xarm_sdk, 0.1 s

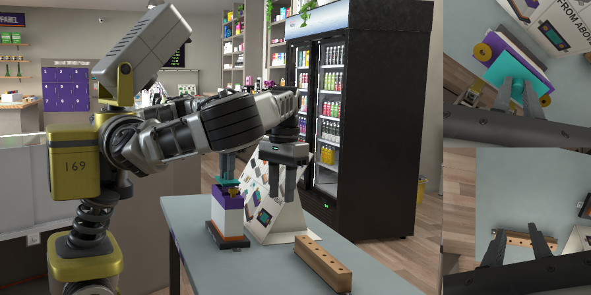R 349 -301 222, -1 0 -100, -24 97 0, 37. L 367 37 192, 0 0 -100, 33 -94 0, 18. Base. Camera -147 -1109 479, 39 91 -16, 92 -40 1
right.set_servo_cartesian([348.6, -301.5, 221.8, 179.9, -0.3, -166.1])
right.set_gripper_position(284)
left.set_servo_cartesian([366.9, 37.2, 192.4, 179.9, -0.1, 19.5])
left.set_gripper_position(142)
base.move(0.0, 0.0, 0.0)

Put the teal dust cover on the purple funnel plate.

right.set_servo_cartesian([348.4, -301.3, 222.2, 179.9, -0.3, -166.1])
left.set_servo_cartesian([366.4, 38.5, 183.9, 179.9, 0.3, 19.5])
left.set_gripper_position(0)
